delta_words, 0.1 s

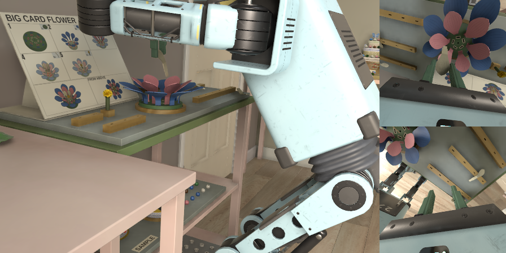R 52 23 1454, 0 100 1, -42 -1 91, 40. L -91 95 1286, 3 97 22, -49 21 -85, 33. Base. Camera 1085, 1 25 97, 100 -5 0

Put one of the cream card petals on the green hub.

R tipaway 0 L left 4 down 7 near 6 tipnear 1 cw 6 tipleft 6 close 2 B500500500
